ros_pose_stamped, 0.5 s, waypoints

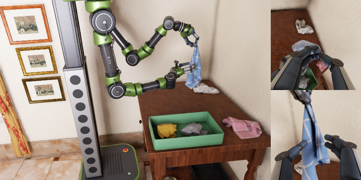R 643 -35 1072, 93 29 21, 29 -96 0, 46, tips 0 -32 146, 12 31 147, -12 31 147. L 676 -5 1203, 57 12 -81, 73 -52 44, 0, tips 0 3 144, 12 -3 147, -12 0 145. Base. Camera 90 -1291 1542, 12 89 -43, 99 -15 -5
right_pose: {position: {x: 0.6427, y: -0.0355, z: 1.0715}, orientation: {x: -0.622, y: -0.094, z: -0.769, w: 0.116}}
right_gripper: {position: 0.0458}
right_thumb: {thumb_x: 0.0000, thumb_y: -0.0319, thumb_z: 0.1457}
right_index: {index_x: 0.0115, index_y: 0.0310, index_z: 0.1468}
right_middle: {middle_x: -0.0115, middle_y: 0.0311, middle_z: 0.1468}
left_pose: {position: {x: 0.6757, y: -0.0046, z: 1.2028}, orientation: {x: 0.823, y: 0.478, z: 0.291, w: 0.096}}
left_gripper: {position: 0.0000}
left_thumb: {thumb_x: 0.0000, thumb_y: 0.0026, thumb_z: 0.1443}
left_index: {index_x: 0.0115, index_y: -0.0028, index_z: 0.1469}
left_middle: {middle_x: -0.0115, middle_y: 0.0002, middle_z: 0.1454}
base: {forward: 0.0000, left: 0.0000, turn_left: 0.000}

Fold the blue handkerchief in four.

right_pose: {position: {x: 0.6771, y: -0.0348, z: 1.0646}, orientation: {x: -0.622, y: -0.091, z: -0.769, w: 0.112}}
right_gripper: {position: 0.0459}
right_thumb: {thumb_x: 0.0000, thumb_y: -0.0320, thumb_z: 0.1456}
right_index: {index_x: 0.0115, index_y: 0.0312, index_z: 0.1467}
right_middle: {middle_x: -0.0115, middle_y: 0.0312, middle_z: 0.1468}
left_pose: {position: {x: 0.6758, y: -0.0045, z: 1.2028}, orientation: {x: 0.823, y: 0.479, z: 0.291, w: 0.096}}
left_thumb: {thumb_x: 0.0000, thumb_y: -0.0262, thumb_z: 0.1239}
left_index: {index_x: 0.0115, index_y: 0.0229, index_z: 0.1313}
left_middle: {middle_x: -0.0115, middle_y: 0.0224, middle_z: 0.1312}
